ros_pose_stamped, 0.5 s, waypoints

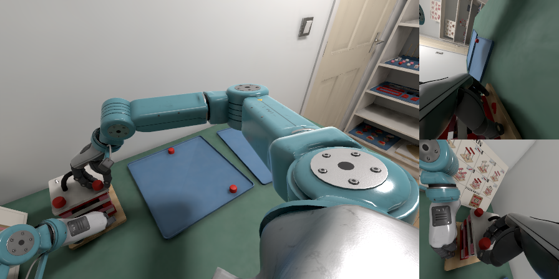R 555 -230 144, 0 -1 -100, 90 43 -1, 26, tips 16 26 124, 24 69 125, 5 65 125. L 540 -167 23, 46 -22 -86, 40 92 -2, 46, tips 10 -5 124, 13 -88 125, 6 -43 73. Base. Head -59 37. Camera 117 -75 560, 41 -68 -60, -86 -52 0
right_pose: {position: {x: 0.5555, y: -0.2296, z: 0.1435}, orientation: {x: 0.536, y: 0.844, z: -0.004, w: 0.001}}
right_gripper: {position: 0.0262}
right_thumb: {thumb_x: 0.0159, thumb_y: 0.0262, thumb_z: 0.1244}
right_index: {index_x: 0.0241, index_y: 0.0694, index_z: 0.1252}
right_middle: {middle_x: 0.0052, middle_y: 0.0654, middle_z: 0.1246}
left_pose: {position: {x: 0.5401, y: -0.1670, z: 0.0233}, orientation: {x: 0.194, y: 0.944, z: -0.062, w: 0.258}}
left_gripper: {position: 0.0462}
left_thumb: {thumb_x: 0.0102, thumb_y: -0.0046, thumb_z: 0.1235}
left_index: {index_x: 0.0127, index_y: -0.0884, index_z: 0.1254}
left_middle: {middle_x: 0.0064, middle_y: -0.0433, middle_z: 0.0729}
base: {forward: 0.0000, left: 0.0000, turn_left: 0.000}
head: {pan: -1.028, tilt: 0.649}

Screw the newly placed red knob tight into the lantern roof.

right_pose: {position: {x: 0.5585, y: -0.2273, z: 0.1421}, orientation: {x: 0.093, y: 0.996, z: -0.001, w: 0.000}}
right_gripper: {position: 0.0269}
right_thumb: {thumb_x: 0.0152, thumb_y: 0.0274, thumb_z: 0.1243}
right_index: {index_x: 0.0241, index_y: 0.0679, index_z: 0.1249}
right_middle: {middle_x: 0.0067, middle_y: 0.0676, middle_z: 0.1253}
left_pose: {position: {x: 0.5391, y: -0.1645, z: 0.0133}, orientation: {x: 0.196, y: 0.946, z: -0.056, w: 0.252}}
left_gripper: {position: 0.0454}
left_thumb: {thumb_x: 0.0155, thumb_y: -0.0052, thumb_z: 0.1240}
left_index: {index_x: 0.0154, index_y: -0.0875, index_z: 0.1256}
left_middle: {middle_x: 0.0064, middle_y: -0.0434, middle_z: 0.0724}
base: {forward: 0.0000, left: 0.0000, turn_left: 0.001}
head: {pan: -1.025, tilt: 0.649}
